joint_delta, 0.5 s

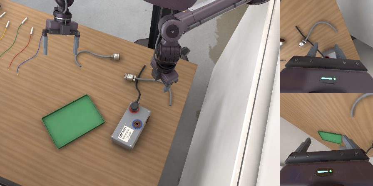R joints -31 92 40 127 -62 -15 79, 506 -332 147, 65 6 -75, -56 71 -43, 110. L joints 130 15 -128 92 -64 37 120, 513 87 140, 0 1 -100, 68 73 0, 56. Torso joints 639. Camera 1028 103 1053, -44 -8 -90, -28 96 5

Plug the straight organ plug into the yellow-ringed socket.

R434201532577659424032500 L476424525514552480406500
